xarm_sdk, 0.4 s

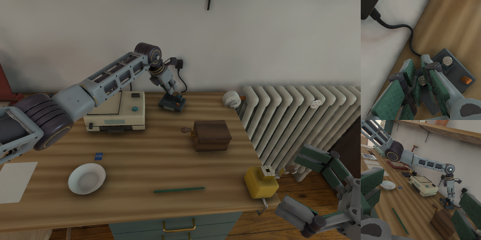R 512 -82 300, -4 100 -7, 100 4 8, 112. L 831 454 85, 54 -4 -84, -8 -100 0, 13. Camera 219 -31 603, 61 41 -67, 61 -78 8
right.set_servo_cartesian([511.7, -82.4, 300.4, 130.6, -83.7, 141.7])
right.set_gripper_position(849)
left.set_servo_cartesian([830.5, 453.6, 85.0, 179.9, -33.0, -4.4])
left.set_gripper_position(99)

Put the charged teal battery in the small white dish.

right.set_servo_cartesian([511.6, -82.4, 300.5, 130.0, -83.7, 142.3])
left.set_servo_cartesian([829.3, 453.7, 113.6, 179.9, -33.0, -4.3])
left.set_gripper_position(0)
